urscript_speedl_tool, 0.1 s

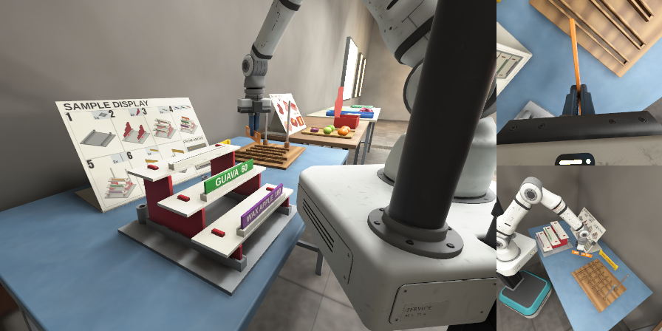R 21 153 821, 0 100 1, 96 0 28, 4. Base. Camera 1100, 0 32 95, 100 -1 0

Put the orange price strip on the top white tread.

speedl(in_tool([-0.197, -0.109, -0.087, 0.06, 0.00, 0.91]), a=5)
rq_move(255)
set_base([0.000, 0.000, 0.00])
